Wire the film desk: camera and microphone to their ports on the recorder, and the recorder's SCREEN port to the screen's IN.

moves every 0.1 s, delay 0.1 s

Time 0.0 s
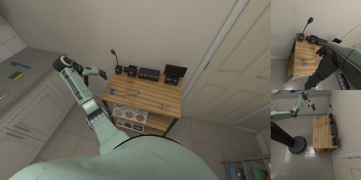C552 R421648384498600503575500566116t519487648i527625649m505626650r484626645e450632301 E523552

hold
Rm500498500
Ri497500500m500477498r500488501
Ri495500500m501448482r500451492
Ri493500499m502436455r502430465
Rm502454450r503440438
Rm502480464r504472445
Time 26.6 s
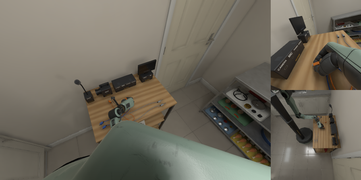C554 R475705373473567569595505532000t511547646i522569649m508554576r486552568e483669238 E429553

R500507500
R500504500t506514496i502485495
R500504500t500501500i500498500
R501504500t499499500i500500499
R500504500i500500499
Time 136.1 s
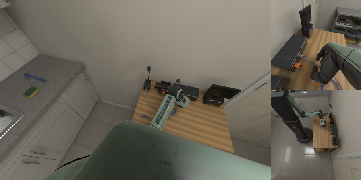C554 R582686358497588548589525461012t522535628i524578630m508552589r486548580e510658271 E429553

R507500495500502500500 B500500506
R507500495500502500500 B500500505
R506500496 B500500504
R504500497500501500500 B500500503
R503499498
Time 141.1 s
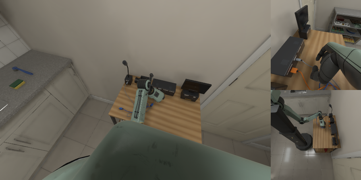C554 R538686371500588548586524456012t522535628i524578630m508552589r486548580e493660275 E429553

R485500505 B483500500
R485500505 B484500500
R485500505 B484500500
R484500505 B484500500
R485500505 B484500500
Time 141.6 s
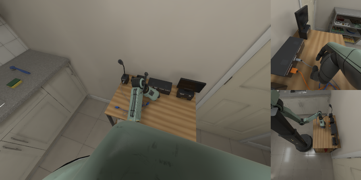C554 R529686374500587548586524456012t522535628i524578630m508552589r486548580e490659276 E429553

R486499505 B485500500
R487499505 B485500500
R486500505 B485500499
R486500504 B486500499
R487500504 B487500500
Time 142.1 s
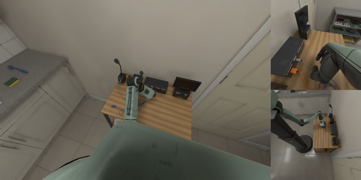C554 R521686377500587548586524456012t522535628i524578630m508552589r486548580e487659278 E429553

R487500504 B487500500
R488500504 B487500500
R489500504 B487500500
R489500504 B488500500
R490500504 B489500500
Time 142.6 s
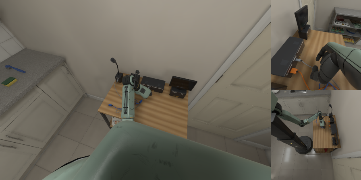C554 R514686379500588548586524456012t522535628i524578630m508552589r486548580e484658280 E429553

R490500503 B489500500
R489499503 B490500500
R491499503 B490500500
R492500503 B491500500
R492501502 B491500500
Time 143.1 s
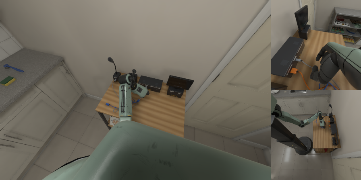C554 R509686381500587548586525456012t522535628i524578630m508552589r486548580e482657282 E429553

R492500502 B492500500
R493499502 B493500500
R494499502 B494500500
R495500502 B494500500
R495500502 B495500500
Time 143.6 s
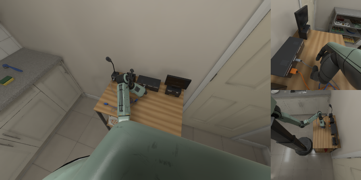C554 R505686382500588548586525456012t522535628i524578630m508552589r486548580e481656283 E429553

R495500502 B495500500
R496500501 B496500500
R497500500 B497500500
R498500500 B498500500
R498500501 B498500500
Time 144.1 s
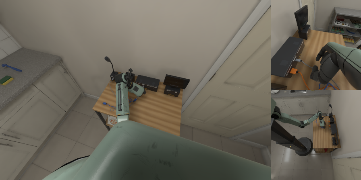C554 R502686383500588548586525456012t522535628i524578630m508552589r486548580e480656284 E429553

hold
hold
hold
hold
Rt500499502i499502503
Rt501492511i497511513
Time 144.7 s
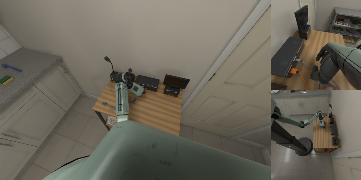C554 R502686383500588548586525456012t522535628i524578630m508552589r486548580e480655284 E429553

Rt501476519i496528519
Rt500464518i497537515
Rt498463508i499532505
Rt497476500i500515499
Ri501507498
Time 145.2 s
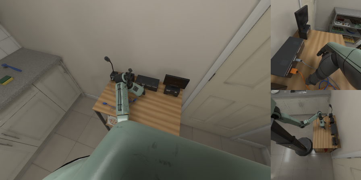C554 R502686383500588548586525456074t521494649i519621650m508552589r486548580e480655284 E429553

Rt499496499
hold
Rt500502501i499500500
R499500499t500503501
R498501498t500504501i500497501
R498501497t499504501i500495501
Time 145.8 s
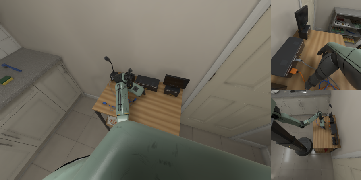C554 R502686383500588548586525456080t520489648i519623649m508552589r486548580e480656284 E429553

R498501497t499511503i500488503m500500498r500501498
R498502497t500503500i500499500m500500501r500501500
R497502496t500502499i500499499m500500501
R495502494501501498500t500499499i500501499r500499501
R494503493501502497500t500502499i500497499
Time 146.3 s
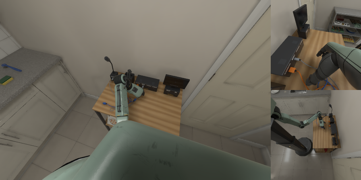C554 R501687382500588548586525456069t520497649i519616651m508552590r486549579e479656282 E429553

R493504492501502497500t500504500i500496500
R493503491502502497500t500508501i500493501m500500499r500500499
R493503491502502496500t500501500i500499500m500501500r500501500
R492504490502503495500t500502500i500497500
R491505489503504494500t500501499r500500501
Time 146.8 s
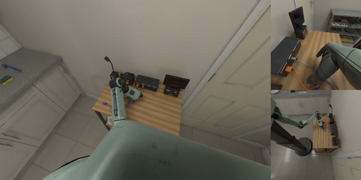C554 R497688377507586551586520453060t520502649i519610651m508552589r486548579e477659277 E429553

R490505489504504493500t500503500i500497500
R490506489503504492500t500504500i500497500m500499500
R491506490503505492500t500505500i500497500
R491506490504505493500i500497500
R491507490504504493500t500506500i500494500
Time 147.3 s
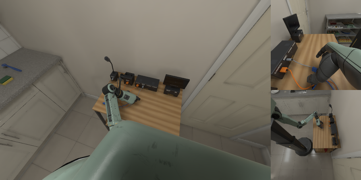C554 R493691371523580555584512447055t520506649i520606650m508552590r486548580e473661272 E429553

R492508490504505492500i500496500
R493507492503505492500t500504500i500495500
R494507494503504493500t500503500i500496500
R495507496503503495500t500506500i500493500
R496509496502503496500t500504500i500496500
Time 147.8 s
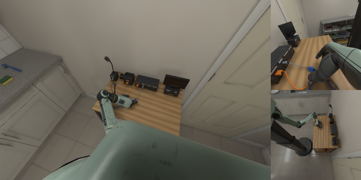C554 R489695367539572558581504441045t520512649i520599650m508552590r486548580e470662269 E429553

R498509497502502496500t500506500i500495500
R498508498501502497500i500495500
R498507498501502498500t500506500i500495500
R499506499i500494500
R500505499t500506500i500494500
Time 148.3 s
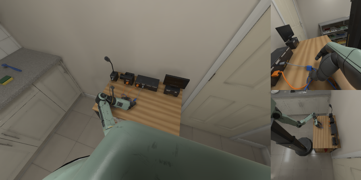C554 R488699365546567558578500437033t520520649i520591650m508552590r486548580e468661270 E429553

R501504500t500504500i500494500
R501503500t500504500i500494500
R500502500t500504500i500495500
R500502500t500505500
Rt500505500i501495500
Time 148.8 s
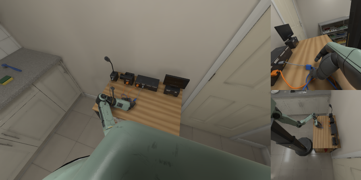C554 R488701365547567558578500437022t520526649i520583650m508552590r486548580e468661270 E429553

Rt500505500
R500500500t499505500
Rt500505499i500494499m500500499r500500499
Rt500502500i499500500m500501500
hold
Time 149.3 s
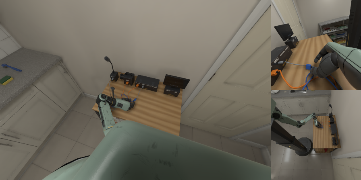C554 R488702365546567558578500437012t519534649i521577650m508552589r486548580e468661270 E429553

Rm500500501
Ri500501500r500500501
hold
R501500502t500498500i500503500
R503501505500499500500t500497500i499504500
R506503508
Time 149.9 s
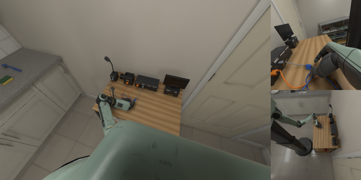C554 R488702366546567558578500437013t519534649i521578650m508552590r486548580e468661270 E429553

R508505511500498500500
R508507511
R506508508
R504509505
R502509503
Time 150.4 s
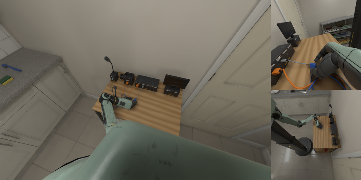C554 R492705371545567559579500439017t519531649i520581650m508552590r486548580e469660273 E429553

R501506502t500502500i500497500
hold
R499501501t500505500i501495500
Rt500505499i501496499m500500499r500500499
R499500501t500512497i502489497m500500497r500500497
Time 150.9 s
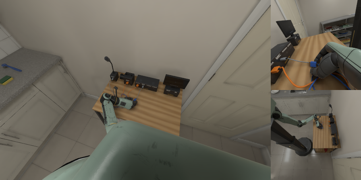C554 R492708372545567559579500439013t520533649i520578650m508552590r486548580e469659275 E429553

Rt501520494i503481494m500499496r500500496
Rt502523492i504478492m500500496r500500496
Rt501516494i502485494m500500496r500500496
R500500500t502517494i502485494m500500496r500500497
Rm500500496r500500497
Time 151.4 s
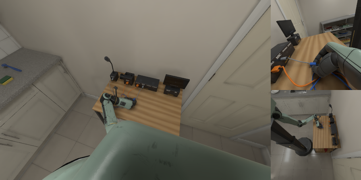C554 R492708372545567559579500439000t519543647i523568648m508552585r486548575e469659275 E429553

Rt503520493i503481493m500500496r500501497
R500501501t504522492i504480492m500500496r500501497
Rt504523492i504479492m500500496r500501497
R501502500t504525491i504476490r500501497
R501502500t504525490m500501498
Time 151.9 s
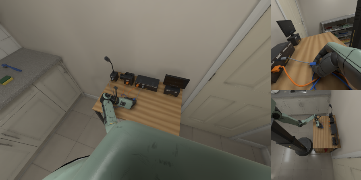C554 R492708373545567559579500439000t519544647i524569649m508552578r486550570e469659275 E429553

Ri502475489r500501498
hold
hold
hold
R500498500
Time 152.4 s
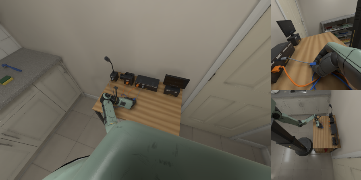C554 R492708373545567559579501439000t519544647i522569649m508553576r486551567e469659275 E429553

R500492500
R500483500
R501477500
R504474500501500502500
R509475500503499506500
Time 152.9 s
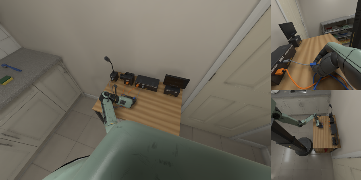C554 R492701372545567559579501439000t518544647i522568649m508553576r486551567e469659274 E429553

R515480500506499512500
R520484501508498518500
R524487501510498522500
R527490501512498526500
R529493502512497527500
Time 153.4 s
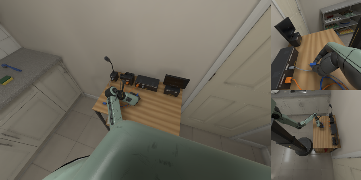C554 R500691373524569568577529443000t518544647i522568649m508553576r486551567e477663267 E429553

R529496502512497526500
R528499502511497525500
R527501503511497524500
R527503504511497524500
R527505505511497524500
